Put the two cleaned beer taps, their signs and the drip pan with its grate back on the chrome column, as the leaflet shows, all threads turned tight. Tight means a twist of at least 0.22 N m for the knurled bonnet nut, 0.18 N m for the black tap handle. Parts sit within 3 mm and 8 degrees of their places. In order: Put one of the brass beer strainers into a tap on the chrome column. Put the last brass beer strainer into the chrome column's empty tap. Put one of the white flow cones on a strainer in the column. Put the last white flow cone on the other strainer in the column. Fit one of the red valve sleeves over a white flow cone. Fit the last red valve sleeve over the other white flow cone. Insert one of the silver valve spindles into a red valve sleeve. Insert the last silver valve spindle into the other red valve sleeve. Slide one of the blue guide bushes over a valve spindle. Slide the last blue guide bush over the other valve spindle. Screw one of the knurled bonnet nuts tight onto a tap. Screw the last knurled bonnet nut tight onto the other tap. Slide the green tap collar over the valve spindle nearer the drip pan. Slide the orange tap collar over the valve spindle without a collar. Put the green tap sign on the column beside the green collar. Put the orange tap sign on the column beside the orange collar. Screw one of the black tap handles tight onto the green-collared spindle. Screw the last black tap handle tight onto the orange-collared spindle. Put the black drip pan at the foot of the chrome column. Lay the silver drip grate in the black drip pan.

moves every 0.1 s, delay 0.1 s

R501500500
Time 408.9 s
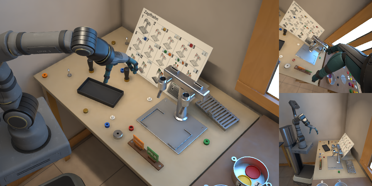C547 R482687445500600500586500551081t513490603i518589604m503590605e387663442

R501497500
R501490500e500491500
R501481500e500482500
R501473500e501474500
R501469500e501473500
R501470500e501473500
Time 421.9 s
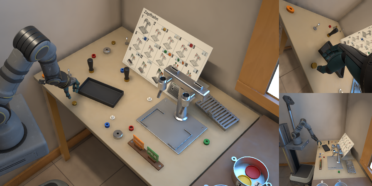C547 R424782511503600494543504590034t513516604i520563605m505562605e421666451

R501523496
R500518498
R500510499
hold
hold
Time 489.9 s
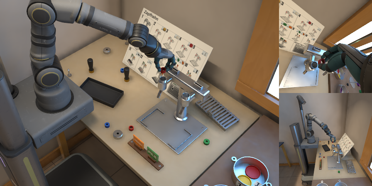C547 R522721489500600500596500528015t513523604i520551605m505551605e424647478

R502512500
R503519500
R502523500t499505499
R502521501
R501517501
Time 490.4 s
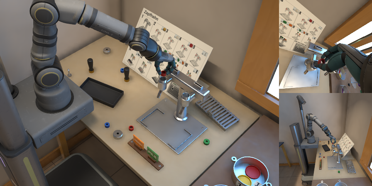C547 R522727489499600500596501528015t513523604i520551605m505551605e427647479

R501511501
R500506502
R499502502
R498501501
R498501499
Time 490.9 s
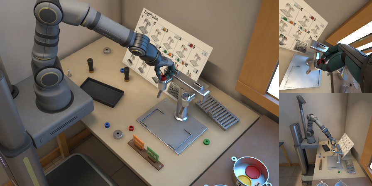C547 R522731489500600500596500528015t512523604i520551605m505551605e428648479

R499500497
R501500497
R504500497
R504500499
R504500502
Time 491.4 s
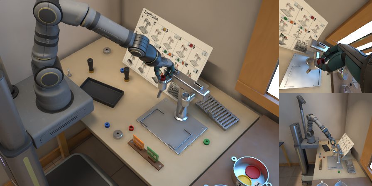C547 R522731489500600500596500528015t512523604i520551605m505551605e429648479

Rt501505499m501499500
R500500502t501506499
Rt502507498
Rt501508498m500498499
Rt501505499m500499500
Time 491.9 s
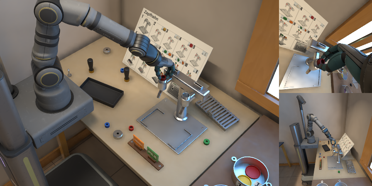C547 R522731489500600500596500528015t513523604i520551605m506551605e429648479

hold
hold
Rt500503500i500499500
Rt500501500i500501500m500500499
Rt500499500m500501500
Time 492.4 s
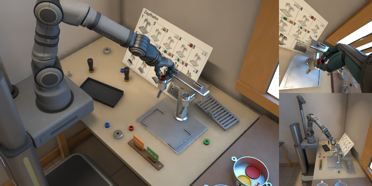C547 R522731489500600500596500528016t513523605i520552605m506551605e429648479

Rt500499500i500502500m500502500
Rt500498500i500502500m500503500
R500500500t500497500i500503500m500503500
Ri500505500m500506500
Rt500499500
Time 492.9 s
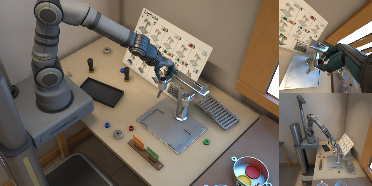C547 R522731489500600500596500528022t512520605i520555605m506554605e429648479

hold
hold
R501493500i500501500m500501500
R501481500
R501476500
